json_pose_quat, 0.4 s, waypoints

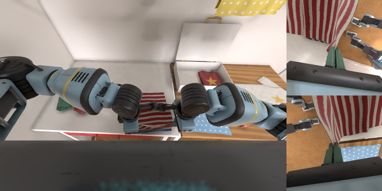R 324 -145 264, 3 0 -100, 100 7 3, 2. L 313 43 273, 4 0 -100, -100 -8 -4, 2. Base. Head 0 55. Camera 144 0 736, 57 0 -82, 0 -100 0
{"right": {"position": [0.324, -0.145, 0.264], "rotation": [0.013, 0.681, 0.732, 0.011], "gripper": 0.002}, "left": {"position": [0.313, 0.043, 0.273], "rotation": [0.014, -0.735, 0.678, -0.014], "gripper": 0.002}, "base": [0.000, 0.000, 0.000], "head": [0.000, 0.959]}

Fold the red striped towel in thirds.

{"right": {"position": [0.334, -0.144, 0.257], "rotation": [-0.022, 0.680, 0.732, -0.021], "gripper": 0.000}, "left": {"position": [0.327, 0.045, 0.264], "rotation": [-0.022, -0.734, 0.678, 0.018], "gripper": 0.001}, "head": [0.000, 0.957]}
